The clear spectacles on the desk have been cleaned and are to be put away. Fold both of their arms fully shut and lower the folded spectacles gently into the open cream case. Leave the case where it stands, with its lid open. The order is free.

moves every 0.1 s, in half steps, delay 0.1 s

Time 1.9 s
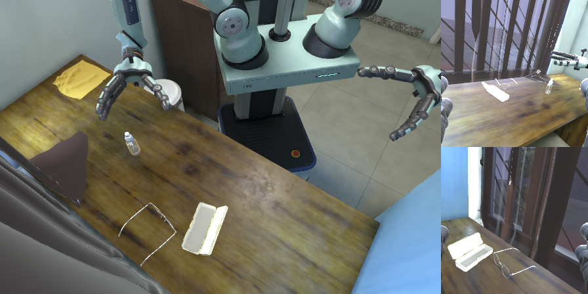C558 R437655387516507402402494484152t500408677i515590678m485590678e442563462 L602640376406507467467475591152t500592677i515409678m485409678e667564452

hold
R496502490501502501500t500504500i500497500m500497500
R489508474503506500500t500505500i500495500m500495500
R479516450507512501500
R468524425513520502500i500501500m500501500
R466528411514526500500t500509503i500494502m500494502
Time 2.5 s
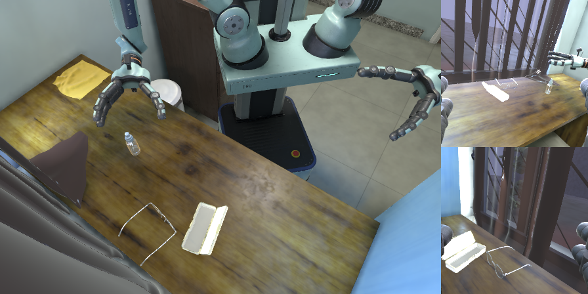C558 R434658380510510401401494489150t500413677i515585678m485585678e442563460 L602640376406507467467475591152t500592677i515409678m485409678e667564452

R468530411516526502500t500501500i500499500m500499500
R474530416516526502500t500503501i500497501m500497501
R482530422517528500500t500514503i500490503m500490503
R490530426516528499500t500498499i500500499m500500499
R498528432516526499500t500504501i500496501m500496501
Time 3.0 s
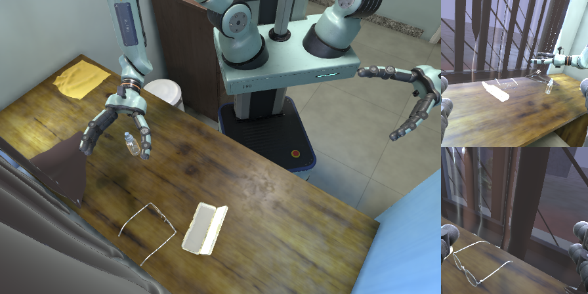C558 R426666357488523403401494511133t500424680i515579681m485579681e444565450 L602640376406507467467475591152t500592677i515409678m485409678e667563452

R502530439516526499500t500491497i500507497m500507497
R509530446516526499500i500504498m500504498
R516528451514526497500e512510458
R520524461513522496500
R520520475511518497500
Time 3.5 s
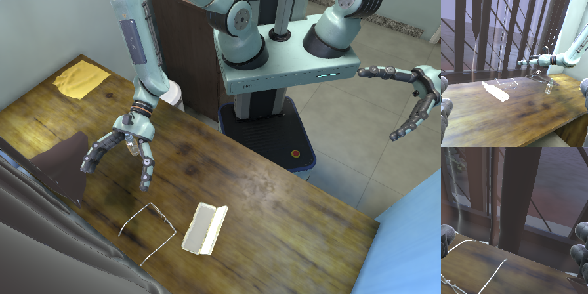C558 R428674342468535412406493532145t500416677i515583678m485583678e446567439 L602640376406507467467475591152t500592677i515409678m485409678e667564452

R520518480510514499500e524500462
R519518485507512499500e534498455
R514514489506508497500e544492457
R507508496e548488464
R503500497501504499500e550488468
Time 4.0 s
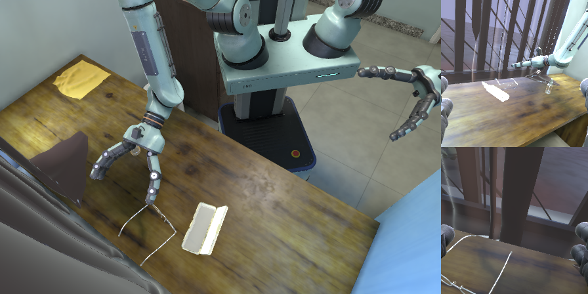C558 R432678338460541418409493541146t500415677i515584678m485584678e453567428 L602640376406507467467475591152t500592677i515409678m485409678e667563452

R503502497e553490468
R506506497503504500500e556492465
R506504497e558492465
R506500497503504500500e563494464
R507508499501504499500e571500458
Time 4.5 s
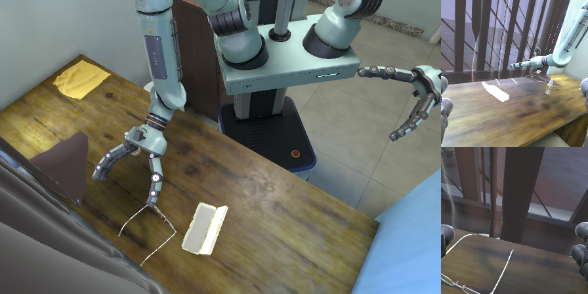C558 R433679338458543420410493543146t500415677i515584678m485584678e467565420 L602640376406507467467475591152t500592677i515409678m485409678e667564452

R509510497501504499500e581504454
R507504496503506500500e592506454
R510508496504506499500e611514448
R514512497504508499500e631528442
R516504493503510500500e645536448
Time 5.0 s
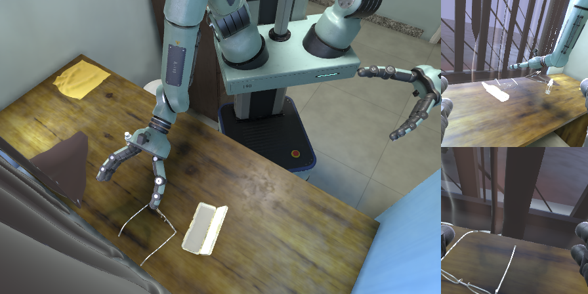C558 R435682337456546423412493546146t500415677i515584678m485584678e490566408 L602640376406507467467475591152t500592677i515409678m485409678e667564452

R518500493503510500500e648542456
R521506496504510499500e643554463
R525514497507512499500e643566472
R530516499507514499500e640570483
R535516499506516497500e632572494
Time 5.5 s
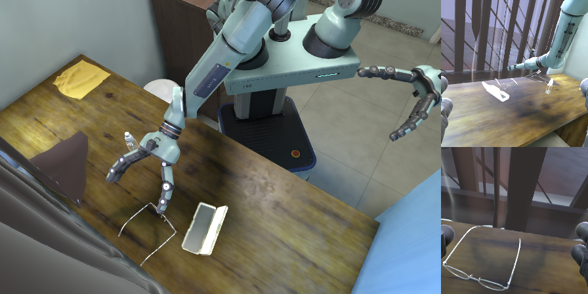C558 R442684336449550430417492555146t500415677i515584678m485584678e533582397 L602640376406507467467475591152t500592677i515409678m485409678e667563452

R542524500507518496500e626576506
R548532503507518496500e617576514
R545542503507518496500e597576514
R540552500507518496500e573572509
R523548497506512497500e542556500
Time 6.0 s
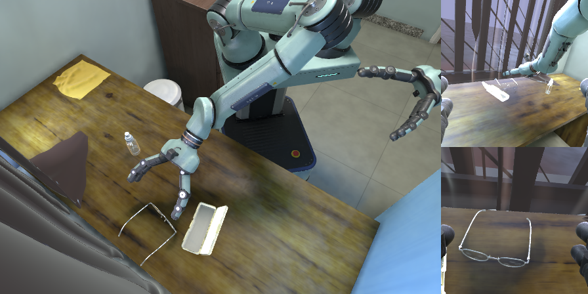C558 R452692337442555440425492565146t500415677i515584678m485584678e557597399 L602640376406507467467475591152t500592677i515409678m485409678e667564452

R506532494503504497500e518540493
R496516496e503522492
Re499506496
hold
hold
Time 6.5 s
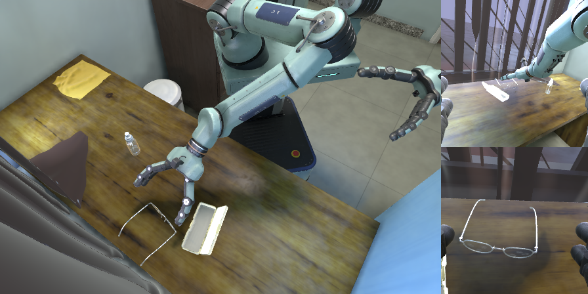C558 R453698336441557443427492568146t500415677i515584678m485584678e563607398 L602640376406507467467475591152t500592677i515409678m485409678e667564452

hold
R503512494e509520497
R506526486e517544495
R505540476500502500500e523566492
R502548470e516580487
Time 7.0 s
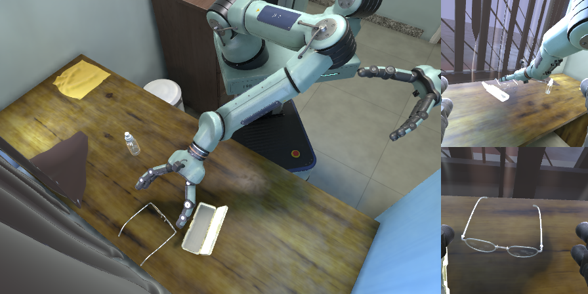C558 R454702334441557443427492568146t500415677i515584678m485584678e564611398 L602640376406507467467475591152t500592677i515409678m485409678e667564452

R496548473e509576486
R492540480e502564487
R492526489e501546493
R494514494e503532497
R497506497e501516499
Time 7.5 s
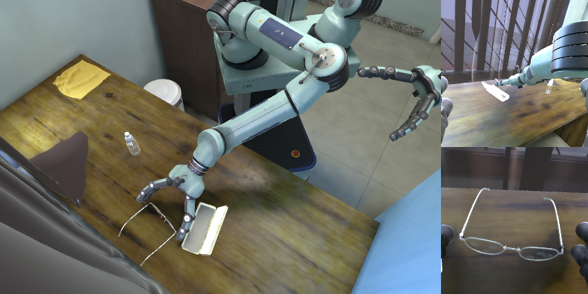C558 R453712328440558444428492568146t500415677i515584678m485584678e567628395 L602640376406507467467475591152t500592677i515409678m485409678e667564452

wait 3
Rt500502500i500498500m500498500
Rt500506500i500494500m500494500
Rt500509500i500491500m500491500
Rt500510500i500490500m500490500
Rt500508500i500490500m500490500
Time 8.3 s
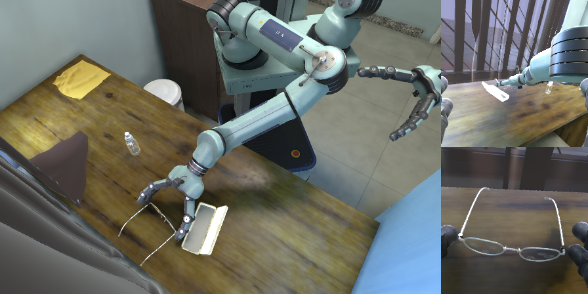C558 R452712328441557444427492568134t500421677i515578678m485578678e567630395 L602640376406507467467475591152t500592677i515409678m485409678e667564452

Rt500497501i500500501m500498501
Rt500500502i500500501m500495502
Rt500505502i500498501m500493502
Rt500508502m500494502
Rt500510501i500494500m500492501
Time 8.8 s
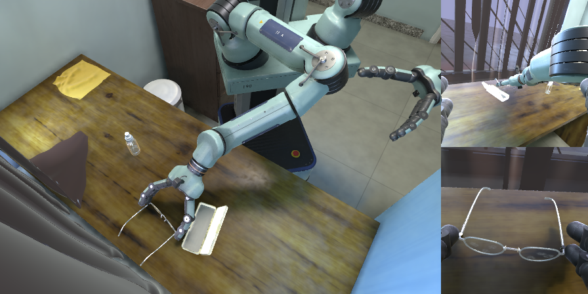C558 R452712328441557444427492568128t500422678i515571679m485575678e567630395 L602640376406507467467475591152t500592677i515409678m485409678e667564452

Rt500510501i500495500m500490501
hold
Ri500497500m500487501
hold
R500496500
R500486500
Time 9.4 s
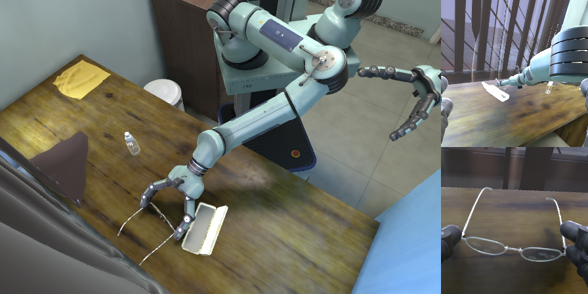C558 R452712328441557444427492568124t500424678i515565679m485576677e567630394 L602640376406507467467475591152t500592677i515409678m485409678e667564452

R500468503500496500500e507492507
R504450510500492500500e518500516
R505448523500484500500e521506516
R508454531499474501500e510508507
R509466538499468501500e503518500
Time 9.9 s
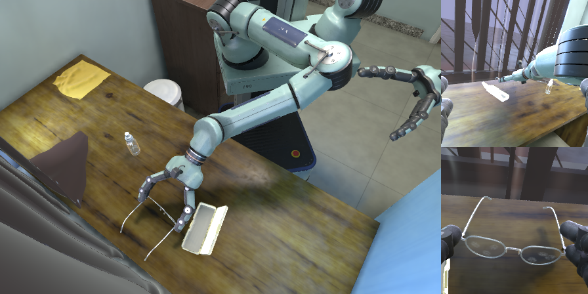C558 R453702331446557439422492562123t500424678i515564679m485576677e570629397 L602640376406507467467475591152t500592677i515409678m485409678e667564452

R509478541500466500500e489514489
R509488541500464500500e466496474
R508494540499464501500e452480466
R508500540499464501500e441472460 L493502499500502500500
R509502538500464500500e427468457 L480506497500506497500
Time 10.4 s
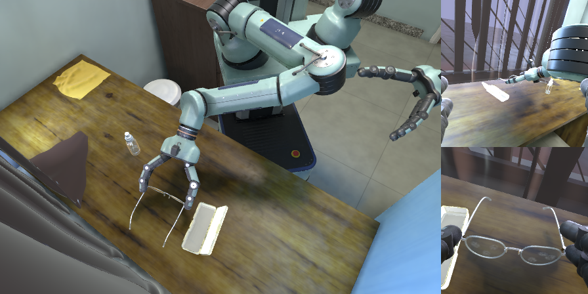C558 R457697341466557425407491535123t500424678i515564679m485576677e565629393 L602640376406507468467475591152t500592677i515409678m485409678e667564452

R509502538499464499500e413462454 L459514492499512493500
R508502540499464499500e403468455 L432522488499520487500
R508502537499464499500e406482458 L414528483497526483500
R507502535499466499500 L404532482497528483500
R507502533499468499500 L401534482495530483500
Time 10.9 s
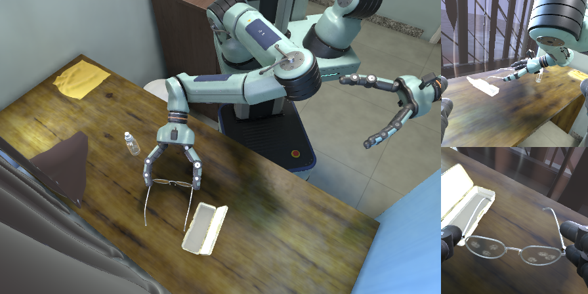C558 R460698351491556418401491504123t500424678i515564679m485576677e545622383 L586645373403516484480479596152t500592677i515409678m485409678e663566444

R507502533499470499500 L401534482495530483500
R508502534499468499500 L401534482493530484500
R508502537499464499500 L400532483492528483500
R509502541499460499500 L404532485492526483500
R512500547499454499500e357432517 L414528486492524486500
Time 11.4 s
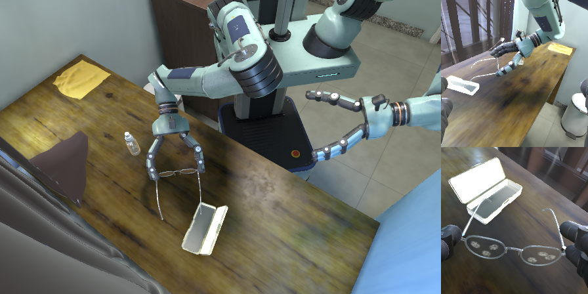C558 R463698361515555418403491476123t500424678i515564679m485575677e519613378 L560655369405530510505486599152t500592677i515409678m485409678e649573426

R514500551499450499500 L421526485492524489500
R515502558499442499500 L417528484492524489500
R518504567499436499500 L405530483490526487500e413534454
R518516567499434499500 L398532485487528487500e401538456
R518530561499438499500 L398534485487530487500
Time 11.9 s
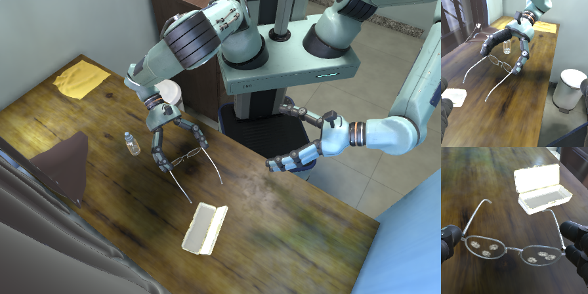C558 R469699376552553434425491434123t500424678i515564679m485575677e484598385 L536663366414542529528492596152t500592677i515409678m485409678e630581412

R512544547500452500500 L403538483487528487500
R507552530500470500500e466548491 L404542488486526489500
R504546516500484500500 L410552496487520493500
R501530504 L418564505490516496500
R500514500 L426572513493512496500
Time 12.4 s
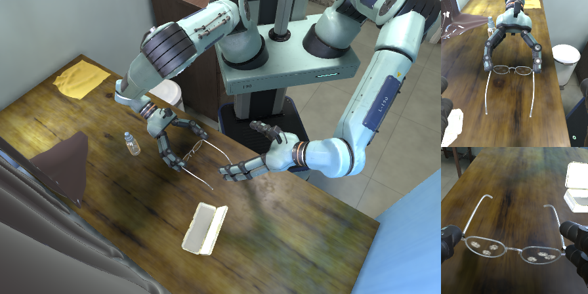C558 R472710386570553452449491414123t500424678i515564679m485575677e471605386 L511675364428554543550498587152t500592677i515409678m485409678e604597403

Rm500487502 L431576518494510497500
L436580520496506499500
L446580522496504499500
L457572522
L469560519
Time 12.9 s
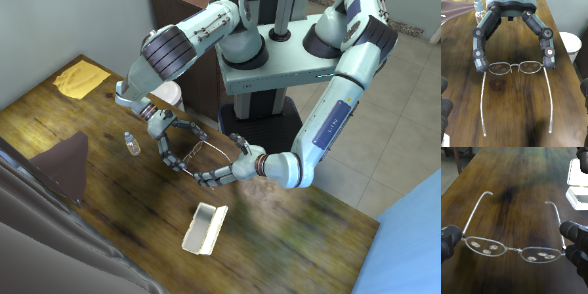C558 R472711385570553452449491414123t500424678i515564679m485575677e470607386 L493698369433557547557500582152t500592677i515409678m485409678e587615400

L479542515
L487526510
L496512504
L499504501
L500500500
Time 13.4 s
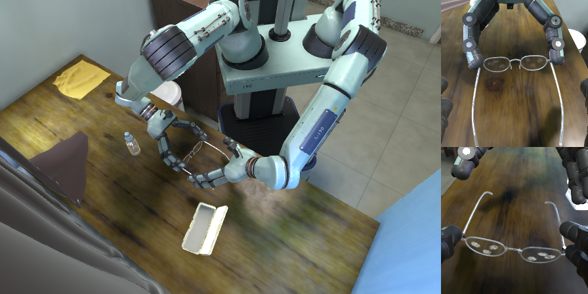C558 R472711385570553452449491414123t500424678i515564679m485575677e471607386 L490704372433557546557500582152t500592677i515409678m485409678e585619399

hold
hold
L496524504
L491546506
L487548501
L485530490497498503500
